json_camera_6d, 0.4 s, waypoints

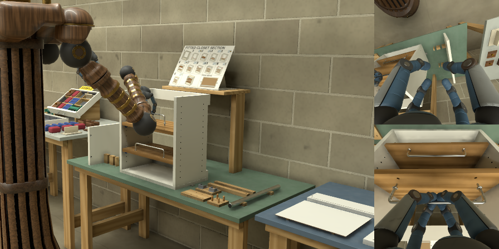R -209 -59 2416, 37 75 55, -11 -55 83, 3, tips 0 -12 177, 10 0 177, 1 11 176, -10 0 176. L -582 -277 2610, 15 95 27, -96 8 26, 50, tips 0 35 178, 35 0 179, 0 -35 178, -35 0 178. Base. Camera 726, 2 -99 -16
{"right": {"position": [-0.209, -0.059, 2.416], "rotation": [-0.921, 0.368, 0.126, -0.107, -0.552, 0.827], "gripper": 0.003, "thumb": [0.000, -0.012, 0.177], "index": [0.010, 0.000, 0.177], "middle": [0.001, 0.011, 0.176], "ring": [-0.010, 0.000, 0.176]}, "left": {"position": [-0.582, -0.277, 2.610], "rotation": [-0.222, 0.296, -0.929, -0.963, 0.082, 0.256], "gripper": 0.050, "thumb": [0.000, 0.035, 0.178], "index": [0.035, 0.000, 0.179], "middle": [0.000, -0.035, 0.178], "ring": [-0.035, 0.000, 0.178]}, "base": [0.000, 0.000, 0.000]}

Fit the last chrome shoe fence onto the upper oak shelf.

{"right": {"position": [-0.208, -0.055, 2.417], "rotation": [-0.928, 0.354, 0.120, -0.093, -0.530, 0.843], "gripper": 0.000, "thumb": [0.000, -0.007, 0.174], "index": [0.003, 0.000, 0.173], "middle": [0.000, 0.005, 0.172], "ring": [-0.003, 0.000, 0.172]}, "left": {"position": [-0.582, -0.277, 2.610], "rotation": [-0.222, 0.296, -0.929, -0.963, 0.082, 0.256], "gripper": 0.050, "thumb": [0.000, 0.035, 0.178], "index": [0.035, 0.000, 0.179], "middle": [0.000, -0.035, 0.178], "ring": [-0.034, 0.001, 0.178]}, "base": [0.000, 0.000, 0.000]}
